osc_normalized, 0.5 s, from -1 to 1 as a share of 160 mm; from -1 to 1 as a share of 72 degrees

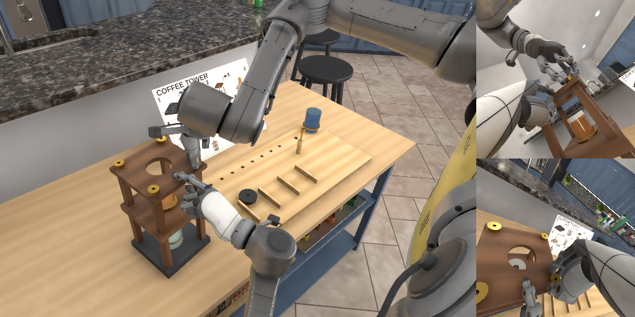R 594 23 321, 0 0 -100, 72 -69 0, 18, tips 16 34 133, 25 67 135, 6 70 135, -11 44 66. L 568 90 250, 87 6 -49, -49 -4 -87, 0, tips 27 -85 102, 31 -119 131, 5 -44 70, -11 -40 63. Base. Camera 186 463 836, 42 -64 -65, -83 -56 2

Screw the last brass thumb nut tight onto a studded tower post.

[0.000, -0.013, 0.008, 0.003, 0.002, 0.828, 0.43, -0.006, -0.031, 0.007, 0.010, 0.043, 0.007, 0.004, 0.030, 0.006, 0.000, 0.000, 0.028, -0.002, -0.005, 0.002, 0.000, 0.000, 0.000, 1.00, 0.000, 0.000, 0.000, -0.001, 0.000, 0.006, 0.000, 0.000, 0.000, 0.000, 0.000, 0.000, 0.000, 0.000, 0.000]
